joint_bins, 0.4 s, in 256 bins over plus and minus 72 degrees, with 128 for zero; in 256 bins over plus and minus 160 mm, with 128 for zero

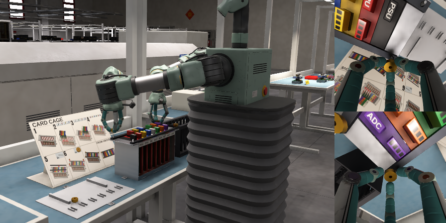R joints 96 27 -113 92 -109 83 -159, 529 -140 205, 0 0 -100, 95 32 0, 30, tips 0 -23 147, 20 12 146, -20 11 147. L joints 74 36 -76 93 -142 117 161, 531 194 221, 0 -1 -100, -82 57 0, 19, tips 0 18 146, 15 -8 146, -16 -8 146. Torso joints 455. Base. Camera -562 1376 627, 55 -81 -20, -83 -56 2

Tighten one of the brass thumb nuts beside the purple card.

128 128 128 128 128 128 128 54 128 128 128 128 128 128 128 128 128 128 128 128 127 128 128 127 9 128 128 128 128 128 128 128 128 128 128 128 128 128
